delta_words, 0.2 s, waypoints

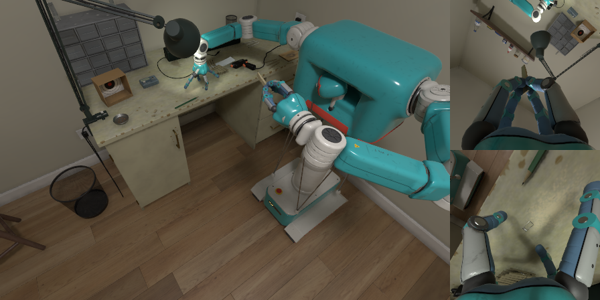R -118 756 1090, 0 100 1, -50 0 86, 67, tips 0 -45 123, 96 0 108, 0 35 116, -96 0 108. L 118 376 521, -44 -4 90, -15 99 -3, 4, tips 0 9 123, 5 0 123, 0 -8 123, -5 0 123. Camera 1540, 0 77 64, 100 -1 0

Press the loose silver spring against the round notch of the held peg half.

R down 1 away 2 tipaway 0 close 16t500508495i500500500m500489495r500500500 L right 0 close 4t502481488i483500489m505525482r510502495
